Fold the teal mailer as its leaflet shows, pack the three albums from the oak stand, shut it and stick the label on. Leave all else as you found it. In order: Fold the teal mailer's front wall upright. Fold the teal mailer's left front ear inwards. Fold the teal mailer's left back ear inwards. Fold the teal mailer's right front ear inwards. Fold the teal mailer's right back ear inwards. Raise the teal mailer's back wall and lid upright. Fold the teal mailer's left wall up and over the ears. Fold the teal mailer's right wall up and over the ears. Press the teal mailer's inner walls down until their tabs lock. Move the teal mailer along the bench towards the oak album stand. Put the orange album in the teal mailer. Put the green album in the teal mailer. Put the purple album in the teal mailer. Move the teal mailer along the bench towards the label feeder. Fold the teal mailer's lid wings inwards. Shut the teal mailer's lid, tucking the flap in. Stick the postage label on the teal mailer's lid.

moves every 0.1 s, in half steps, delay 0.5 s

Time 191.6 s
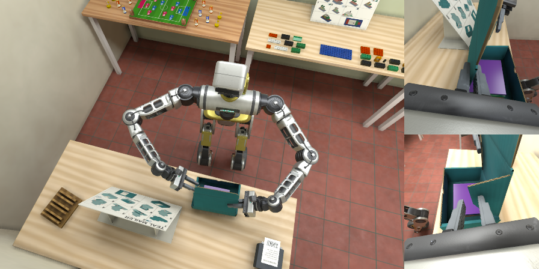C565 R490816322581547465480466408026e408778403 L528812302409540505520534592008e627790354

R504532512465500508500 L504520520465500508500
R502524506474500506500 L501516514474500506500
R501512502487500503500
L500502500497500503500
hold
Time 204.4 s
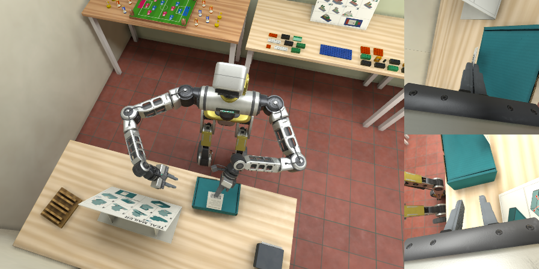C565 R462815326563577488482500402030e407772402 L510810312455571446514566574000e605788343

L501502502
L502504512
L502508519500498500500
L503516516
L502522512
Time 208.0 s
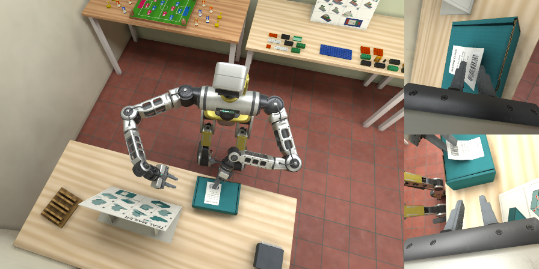C565 R462815326563577488482500402030e407772402 L511827326456571445513565574022e606798347

L480544460496500501500
L477558449486500501500
L486548470
L495528491
hold
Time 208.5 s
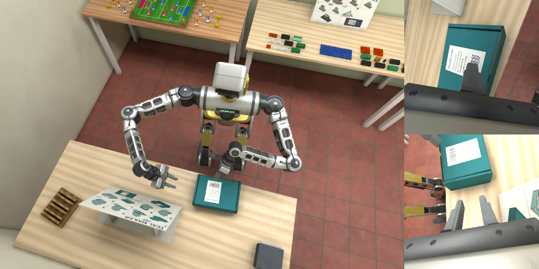C565 R462815326563577488482500402030e407772402 L513822333457579456514554583000e605796345

L499496493
L498480478
L495476463
L492494455
L493512459
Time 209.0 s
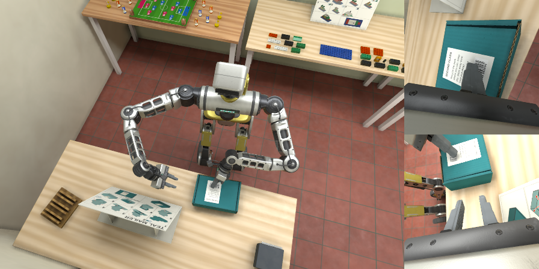C565 R462814326563577488482500402030e407772402 L509833326457576451514559580000e604801347

L496518480
L500516497
hold
L499496493
L498482481
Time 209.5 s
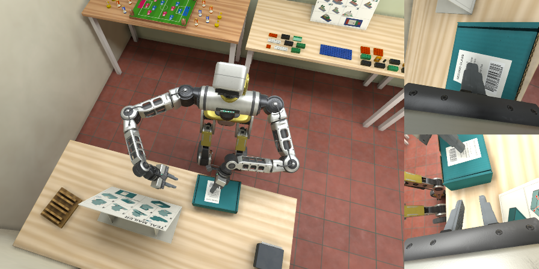C565 R462815326563577488482500402030e407772402 L507831317457576452514558580000e603798346

L494480464
L492494452
L494510461
L498516481
L499514496
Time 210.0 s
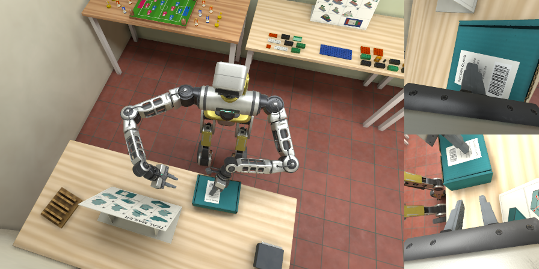C565 R462815326563577488482500402030e407772402 L507831315457576452514559580000e602798345

L500508500
hold
hold
L501478507
L509454514501500502511
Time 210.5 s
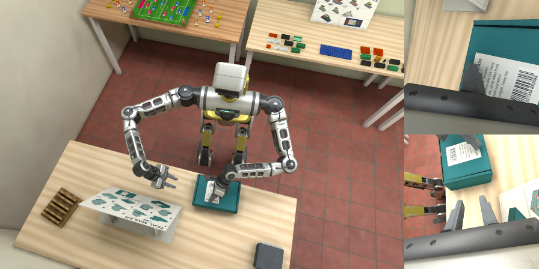C565 R462815326563577488482500402030e407772402 L506832307457576452514559580000e600797345

L535442515508504507500
L564446512516506510514
L584458509523508512500
L592468508524510514514
L596472507525510515500
L596474507525508515513
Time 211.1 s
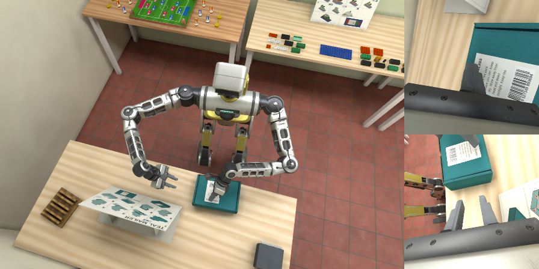C565 R462815326563577488482500402030e407772402 L507826309456576452514558580011e604794345

L596474507525508515500
L592474505524510514508
L579478505520508512500
L559482506516506510500
L532490505509504505500
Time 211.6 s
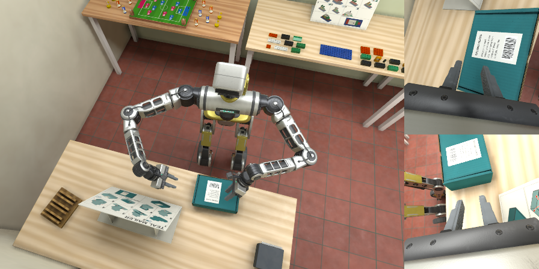C565 R462815326563577488482500402030e407772402 L531816311443578473514542590051e629789355

hold
hold
hold
hold
L500500500
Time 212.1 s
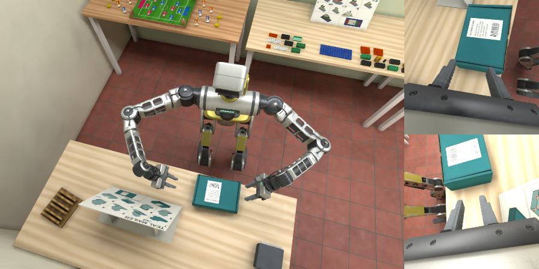C565 R462815326563577488482500402030e407772402 L551810313434574490516527595060e640787364

hold
hold
hold
hold
hold
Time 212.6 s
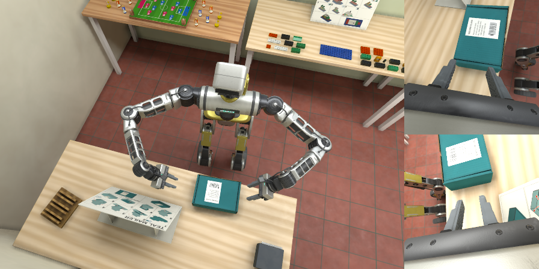C565 R462815326563577488482500402030e407772402 L552809313433574491516526595060e641787365

hold
hold
hold
hold
hold
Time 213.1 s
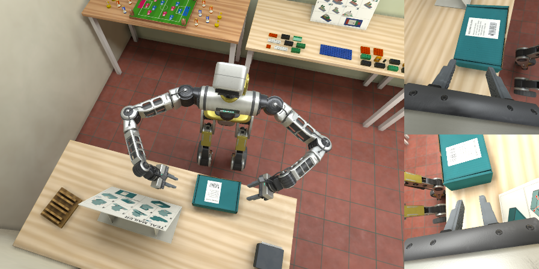C565 R462815326563577488482500402030e407772402 L552809313433574491517526595060e641787365

done
